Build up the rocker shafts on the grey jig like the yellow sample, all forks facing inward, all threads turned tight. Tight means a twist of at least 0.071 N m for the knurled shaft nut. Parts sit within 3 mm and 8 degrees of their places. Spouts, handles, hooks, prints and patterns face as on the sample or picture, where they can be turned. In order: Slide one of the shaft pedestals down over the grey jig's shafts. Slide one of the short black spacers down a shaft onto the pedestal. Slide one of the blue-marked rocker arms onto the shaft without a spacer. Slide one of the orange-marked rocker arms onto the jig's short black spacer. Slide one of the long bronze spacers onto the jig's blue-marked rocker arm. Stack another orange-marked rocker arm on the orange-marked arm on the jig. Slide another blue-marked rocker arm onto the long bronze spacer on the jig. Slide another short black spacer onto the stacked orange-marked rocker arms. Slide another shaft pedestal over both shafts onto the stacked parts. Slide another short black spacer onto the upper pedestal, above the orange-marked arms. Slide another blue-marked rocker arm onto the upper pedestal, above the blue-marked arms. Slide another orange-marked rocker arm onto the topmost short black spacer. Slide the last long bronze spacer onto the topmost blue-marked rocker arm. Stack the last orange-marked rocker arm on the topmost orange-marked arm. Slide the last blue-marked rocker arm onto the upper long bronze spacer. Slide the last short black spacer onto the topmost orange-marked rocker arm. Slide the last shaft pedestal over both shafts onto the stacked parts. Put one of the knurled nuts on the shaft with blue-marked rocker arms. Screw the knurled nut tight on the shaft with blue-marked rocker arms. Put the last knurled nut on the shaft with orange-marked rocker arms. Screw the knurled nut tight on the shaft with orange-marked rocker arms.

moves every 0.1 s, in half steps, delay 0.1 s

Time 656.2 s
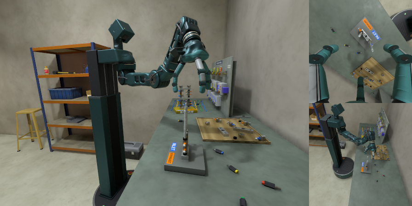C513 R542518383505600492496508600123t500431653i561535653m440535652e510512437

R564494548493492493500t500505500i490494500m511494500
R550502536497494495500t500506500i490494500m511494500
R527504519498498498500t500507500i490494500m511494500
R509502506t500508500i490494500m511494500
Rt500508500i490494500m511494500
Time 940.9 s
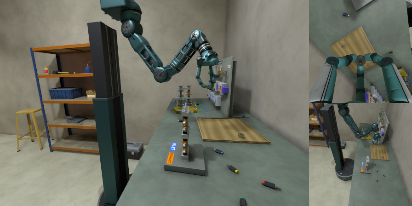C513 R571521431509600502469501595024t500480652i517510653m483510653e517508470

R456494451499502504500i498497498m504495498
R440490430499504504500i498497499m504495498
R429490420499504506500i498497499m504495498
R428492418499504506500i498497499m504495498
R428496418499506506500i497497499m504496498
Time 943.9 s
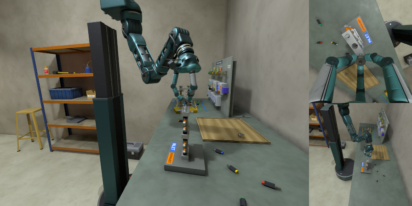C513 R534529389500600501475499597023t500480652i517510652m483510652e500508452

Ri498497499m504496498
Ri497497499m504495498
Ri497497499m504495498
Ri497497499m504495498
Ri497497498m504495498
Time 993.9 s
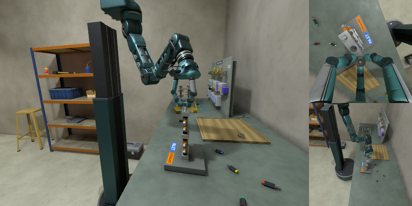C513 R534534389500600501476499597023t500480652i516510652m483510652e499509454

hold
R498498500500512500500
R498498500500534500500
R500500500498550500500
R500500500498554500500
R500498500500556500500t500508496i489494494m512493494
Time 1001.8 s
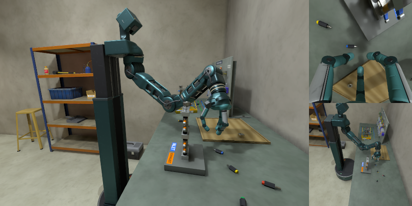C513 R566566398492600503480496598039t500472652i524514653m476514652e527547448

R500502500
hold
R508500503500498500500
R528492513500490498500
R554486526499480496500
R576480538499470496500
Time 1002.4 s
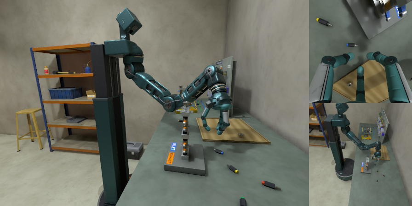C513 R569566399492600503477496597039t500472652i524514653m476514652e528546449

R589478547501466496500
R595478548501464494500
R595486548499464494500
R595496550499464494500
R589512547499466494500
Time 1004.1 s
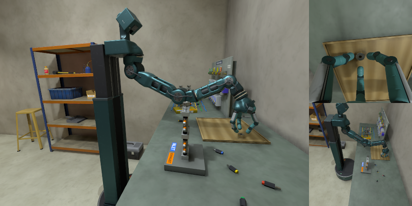C513 R610577420500600500430500572039t500472652i524514653m476514652e541539461

R500514500
R500520500
R502524498500498500500
R502522498
R500516500
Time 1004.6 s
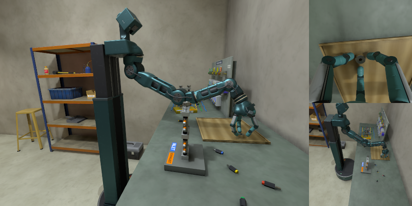C513 R610582419500600500430500571039t500472652i524514653m476514652e540540461

R500508500
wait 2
Rt500502500i497499500m501499500
Rt500508500i493496500m506496500
Rt500511500i490494500m509495500
Rt500510500i495497500m510494500
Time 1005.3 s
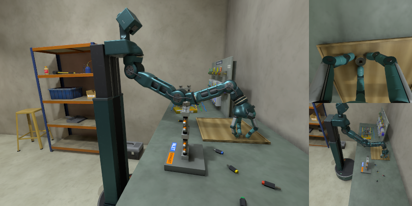C513 R610583419500600500430500571034t500475652i521512653m477513652e540540461

Rt500505500m504498500
Rt500502498i495497497m503499498
Rt500505497i490494495m506496496
Ri491495496
hold
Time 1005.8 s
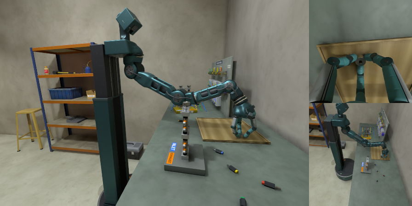C513 R610583419500600500430500571023t500481652i517510653m482511652e540540461

Ri493496497
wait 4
R500498500
R500488500
R498470500
R485436491500504500500
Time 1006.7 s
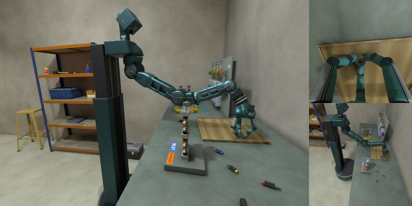C513 R610582419500600500430500571023t500481652i517510653m482510652e540540461

R469408480500508498500
R440418462501512496500
R414450448500516498500
R399476439500520498500
R396488436500522498500
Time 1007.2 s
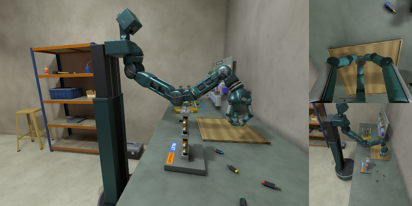C513 R598564412502600499436502577023t500481652i517510653m482510652e537541455

R394500436502524500500
R395506438502524500500
R412512449500520500500
R432514461500514502500
R461510479500508502500
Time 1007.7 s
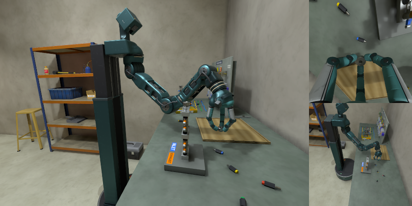C513 R571564396504600499454503589023t500481652i517510653m482510652e523549446

hold
hold
hold
hold
R500498500
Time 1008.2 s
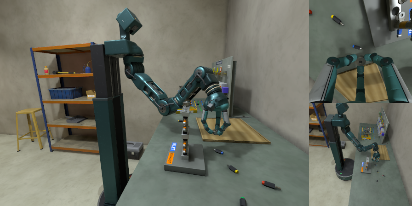C513 R566566393503600499457502590023t500481652i517510653m482510652e521551445

hold
R500498500
hold
R500498500
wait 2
R500498500
R500490500e500490498
R500482500e500480498
R500472502e500472500
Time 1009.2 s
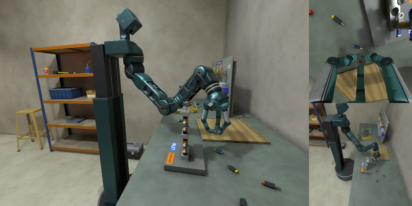C513 R566564393503600499457502590023t500481652i517510653m482510652e521550445

R500464502e500464500
R500456500e502456498
R500448500e503452496
R500450500e503454496
R500456500e500458498
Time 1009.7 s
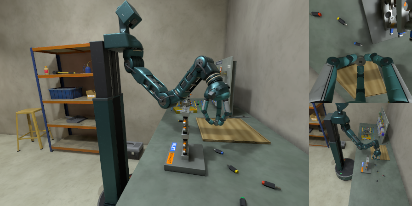C513 R566554393503600499457502590023t500481652i517510653m482510652e521539445

R500460502e500460500
R500460502e500458500
R500458500e500456500
R500456500e500456498
R500458500e500458498
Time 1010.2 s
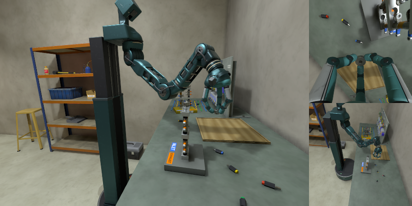C513 R566541393503600499457502590023t500481652i517510653m482510652e522525445

R500458500e500458498
R500460500e500458500
R500458500e500458500
R500458502i494495497m506496497e500458498
R500460502e500458500
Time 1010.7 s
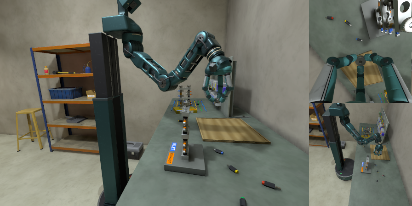C513 R566530393503600499457502590023t500481652i517510653m482510652e522516445

R500456500e500456498
R500458500e500458498
R500460500e500460500
R500460500e500458500
R500456500i494495497m506496497e500456498
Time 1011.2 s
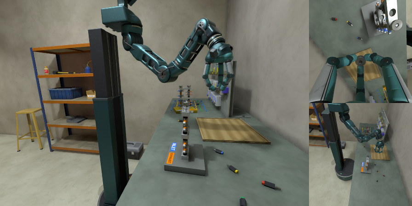C513 R566519393503600499457502590023t500481652i517510653m482510652e522505445

R498458500i494495497m506496497e500458498
R500460500i494495497m506496497e500460500
R500462502i494495497m506496497e500460500
R500466502i494495497m506496497e498462502
R500472500i494495497m506496497e497466504
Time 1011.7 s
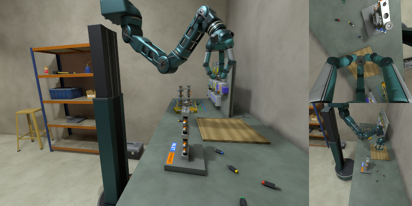C513 R566508393503600499457502590023t500481652i517510653m482510652e522494445

R500482500i494495497m506496497e498476502
R500492500t500506497i494495497m506496497
R500496500i494495497m506496497
Ri494495497m506496497
Rt500505498i494495497m506496497
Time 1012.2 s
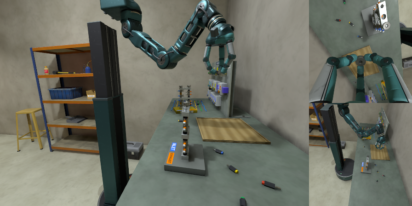C513 R566504393503600499457502590023t500481652i517510653m482510652e521489445

Ri494495497m506496497
R498500500i494495497m506496497
R479510490502504500500i494495497m506496497
R455522478502510500500i494495497m506496497
R432534463502514500500i494495497m506496497
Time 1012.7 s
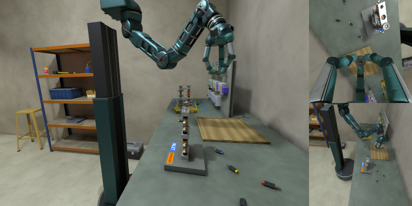C513 R564505392503600500458502591023t500481652i517510653m482510652e520490445

R415544456502518500500i494495497m506496497
R405548452502518502500i494495497m506496497
R405548454501516504500i494495497m506496497
R418542460499512504500i494495497m506496497
R434532470499508504500i494495497m506496497
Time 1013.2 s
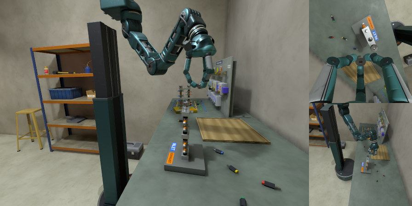C513 R542516380502600501472500596023t500481652i517510653m482510652e507497442

R460518483i494495497m506496497
R485506493i494495497m506496497
Ri494495497m506496497
Ri494495497m506496497
Ri494495498
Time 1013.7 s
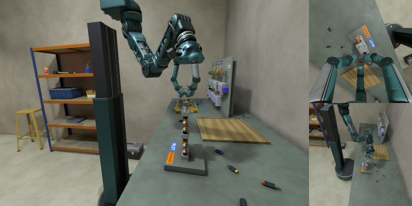C513 R532521376500600501476499597023t500481652i517510653m482510652e501499441

Ri494495498
Ri494495497
Ri494495497
Ri494495497
Ri494495497
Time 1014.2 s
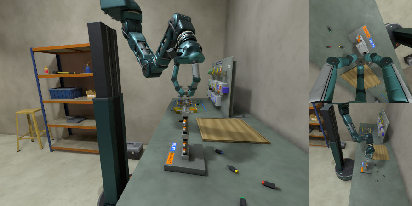C513 R532521376500600501475499597023t500481652i517510653m482510652e501499441

Ri494495497
R496506497i494495497
R491514492498502500500i494495497
R488522488498504502500i494495497
R486526485498506502500i494495497
R488526488i494495497m506496498
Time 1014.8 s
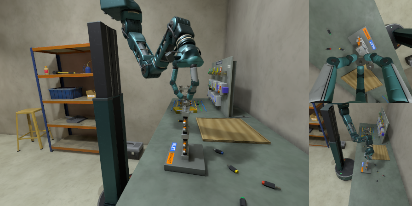C513 R531525374500600500477500597023t500481652i517510653m482510652e500500442

R493524495i494495497m506496498
R498514500i494495497
Ri494495496m506496497
R500500500i494495496m506496497
Ri494495497m506496497
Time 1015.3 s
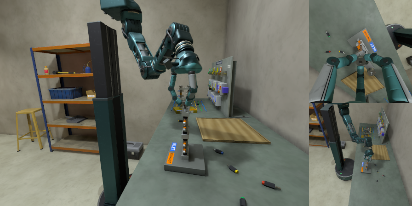C513 R529529373500600499479501598023t500481652i517510653m482510652e499501443

Ri494495497m506496497
Ri494495497m506496497
Ri494494497
Ri494494497
Ri494494497
Ri494494497
Ri494494497
R500502500i494494497
R500504500502500498500i494494497
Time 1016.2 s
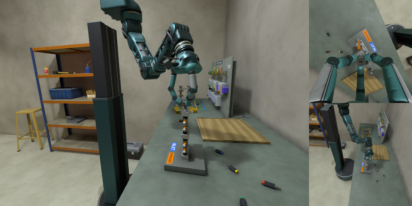C513 R529529373500600499478501598023t500481652i517510653m482510652e499501443

R498510500i494494497
R498512500i494494497
R500514500i494494497
R502512500i494494497
Ri494494497
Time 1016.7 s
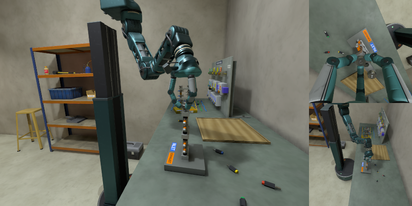C513 R529532372500600500479500598023t500481652i517510653m482510652e498502443

Ri494494497
Ri494494497
Ri494494497
Ri494494497
Ri494494497
R500504500500504500500i494494497
R500504502500532500500i494494497
R500504502500566500500i494494497
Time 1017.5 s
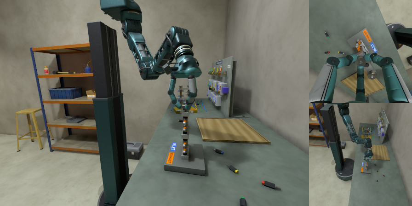C513 R529532372500600500480500598023t500481652i517510653m482510652e498502443

R500504502502584500500i494495497
R502504502502590500500i494495497
R502504502500590500500i494495497
R502504502500590502500i494495497m505496498
R502504500502590502500i494495497
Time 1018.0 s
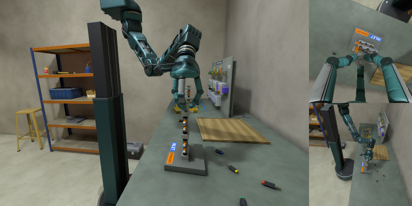C513 R529532373501600500550499587023t500481652i517510652m482510652e505497441

R502504500500588500500i494495498
R502502500500560502500i494495498
R500502500500526502500i494495497
Ri494494497
Ri494494497
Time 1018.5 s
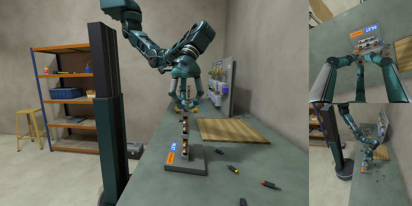C513 R529532373500600499590500543023t500481652i517510653m482510652e510488435

Ri494495497
Ri494495497
Rt500505498i495495498m505497498
R502504500t500502499i498498499m502499499
Rt500499500i501500500m499500500
Rt500499500
Rt500498500i502501500m498501500
Rt500498500i502501500m498501500
hold
Rm499500500
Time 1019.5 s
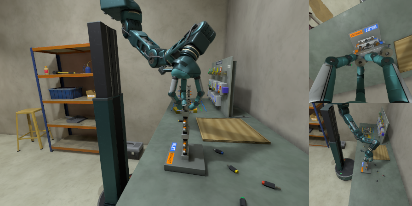C513 R529533373500600499590500543028t500479652i518511653m480512652e510488435

R500498500m501499500
Rt500499500i501501500
R500496500m501500500
R500488500
R500478500502496500500t500499500m499500500
R500478500502460498500
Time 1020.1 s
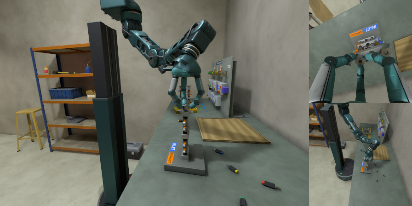C513 R529531373500600499590500543030t500477652i520512653m480511652e510487435

R500482500500416498500
R498488502498428500500
R498494502498470502500
R500500500500494502500
hold
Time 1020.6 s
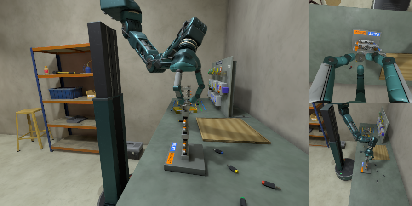C513 R529527373500600500563500578031t500476652i520512653m480512652e507493439

R502500498500496500500t500501500i498499499m501500500
R502500500500460498500t500504500i495497499m503498500
R500500502502414498500i496497500
R497500504500388500500t500504500i496498500m503498500
R496500501498386500500t500504500m504498500
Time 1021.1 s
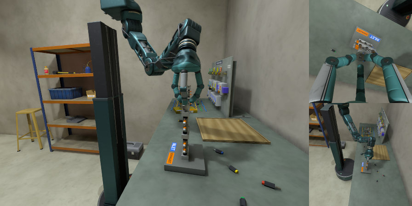C513 R530528373500600501525499597023t500480652i516510652m482510652e505497441

R498508498498422500500t500502499i497498499m503498499
R500516498t500511495i486492493m513492493
R500514500502534500500t500500501i499500500m501500500
R502506502502588500500t500502500i496498499m503498499
R506506501500614500500t500500501i498499499m501500500
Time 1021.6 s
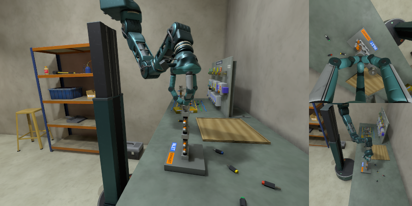C513 R529529373500600501499499600008t500488650i510506650m490506650e500501442

R504506499500622500500t500502499i495497498m504497498
R502506500500622500500t500495503i505503503m496502503
R500504500500618502500t500494503
R500498502502582502500t500492504
R498490502502532502500i505503502m496502502
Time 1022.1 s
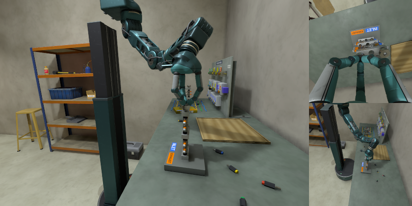C513 R530529373501600499587499550010t500486651i511506651m489507651e509489436

R500490500500470502500t500498501i505503502m496502502
R500492500500414500500t500501499i502501500m498501500
R498498502500388500500t500502499i500500499
R496498501500382500500i499499500m501500500
R498500502500382500500
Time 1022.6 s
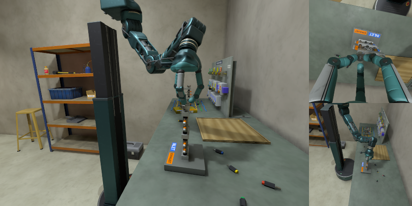C513 R530528373501600501546499589018t500483652i515509652m485509652e507494439

R498502500498384500500
R500510498498422500500
R500516498
R500514502502534500500
R499506504502588500500
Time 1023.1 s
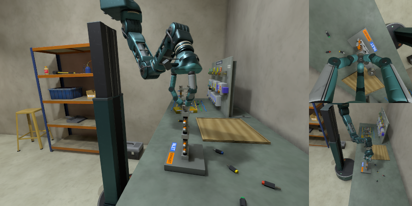C513 R529529372500600500483500599016t500483652i514508652m485508653e499501442

R502506502500614500500
R502504500500620500500
R502504500500622502500m499500500
R500504500500620502500t500501500i501500500
R500496500500582502500
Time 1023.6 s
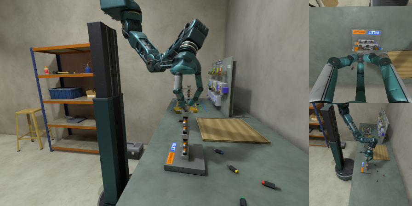C513 R529529373501600500577499564016t500483652i514508653m486508652e508493438

R500488500
R500486500502468502500
R500492500500414500500
R497498504500388500500
R497498504500382500500
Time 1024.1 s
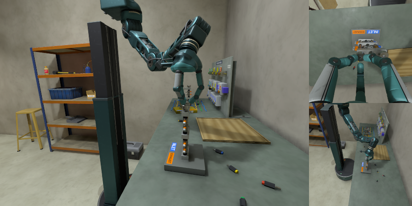C513 R530528373501600500564499576017t500484652i515508653m486508652e509491437

R498500500500382500500
R498504498498386500500
R498510498498422500500
R500516500
R500512502502534500500
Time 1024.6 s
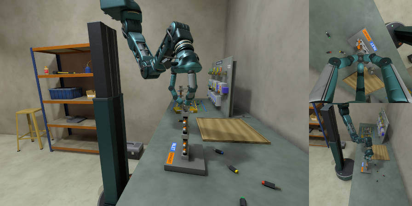C513 R529529372500600500480500598017t500484652i515508653m486508652e499501442

R500506502502588500500
R502506502500614500500
R502504500500620502500
R502504500502622502500
R500504500500618502500
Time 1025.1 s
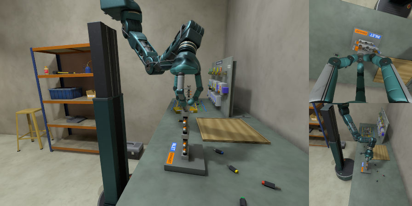C513 R529530373501600500561499579016t500484653i515508652m486508652e506496440

R500496500500580502500i499500500
R500488502
R500488500500468500500
R500492500500414500500
R497496504500388500500
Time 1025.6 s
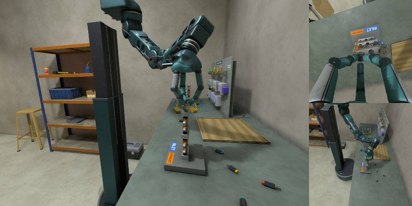C513 R530528372501600500579499561016t500484652i514508652m486508652e510488436

R498498502500382500500
R500502500500382502500
R498504500500384500500
R498508498498420500500
R498514498498472500500
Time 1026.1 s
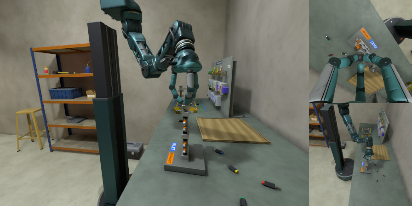C513 R529528373500600501485499599016t500484652i514508652m486508652e501500442

R500514502500534500500
R501506504502588500500
R502506502502614500500
R502506500500620500500i501500500
R502504500500622500500
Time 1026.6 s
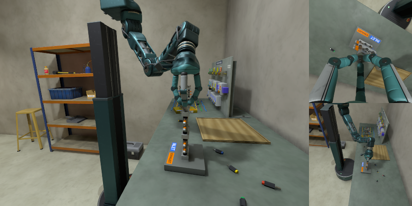C513 R529530373501600500541499591016t500483653i514508652m486508652e504498441

R500504500500620502500
R500496500500582502500
R500488500
R500488500502470502500
R500492502502414502500
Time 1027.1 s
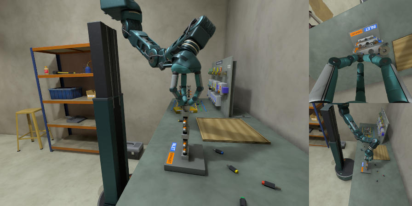C513 R529528372501600500588499547016t500484653i514508652m486508652e510487435

R499496504500388500500
R498498502500382500500
R498502500500382500500
R498504498500384500500
R498502498498422500500
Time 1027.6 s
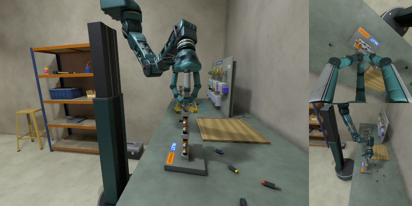C513 R530528373500600501503499600016t500484653i514508652m486508652e503499441

R498500500498468500500
hold
hold
hold
hold
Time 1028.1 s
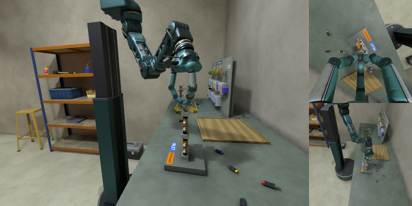C513 R529528373500600500479500598016t500484653i514508652m486508652e499501442

hold
hold
hold
R500502502
hold
R500500500
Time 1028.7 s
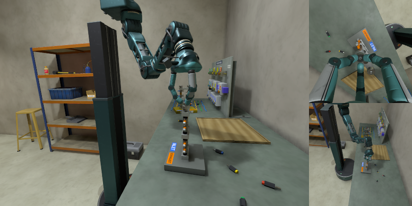C513 R529528373500600500479500598016t500484653i514508652m486508652e499501442

hold
hold
R500508500
R500516500500508500500
R500512502500550500500
R502506502502594500500
